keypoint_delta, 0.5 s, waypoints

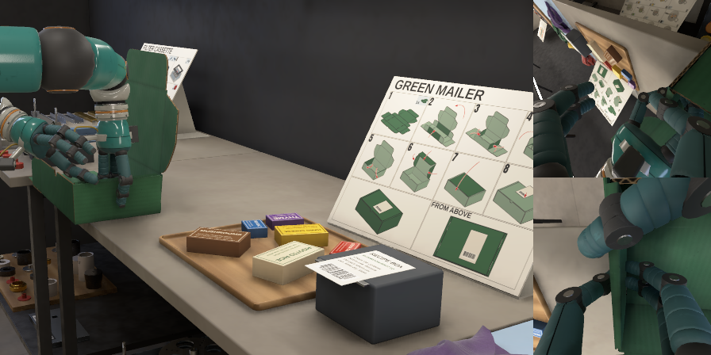R -271 347 1297, 6 99 -9, -54 10 84, 4, tips 0 -11 144, 12 10 145, -12 9 146. L -309 271 1230, 87 40 -28, -7 67 74, 69, tips 0 44 144, 12 -43 145, -12 -43 146. Base. Camera 385, 0 23 97, 100 -1 0

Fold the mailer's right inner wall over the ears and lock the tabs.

R499500503499501504503500497t500499500i500500500m500501500 L502515503496514507500488489t500515499i500500500m500500500 B500500500
